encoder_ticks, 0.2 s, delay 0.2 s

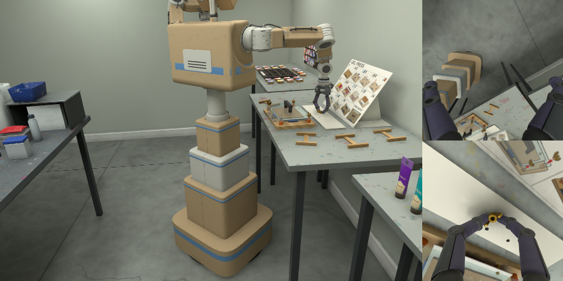R joints 92 39 -126 74 -56 10 -130, 435 -391 846, 0 0 -100, -22 -98 0, 13, tips 0 -15 146, 0 15 147. L joints 143 43 -141 90 -81 35 -47, 391 429 1130, 0 0 -100, 98 18 0, 126, tips 0 101 127, 0 -103 129. Torso joints 555. Base. Camera -1158 -1090 1412, 65 65 -40, 68 -73 -6
3093,2489,613,2889,1413,2161,575,13,0,-15,146,0,15,147,3674,2538,449,3068,1127,2450,1518,126,0,101,127,0,-103,129,555,0,0,2048

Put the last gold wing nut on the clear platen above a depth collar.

3156,2513,623,2942,1360,2169,586,0,0,-3,141,0,-2,140,3675,2539,449,3069,1126,2450,1518,126,0,102,126,0,-103,129,555,0,0,2048
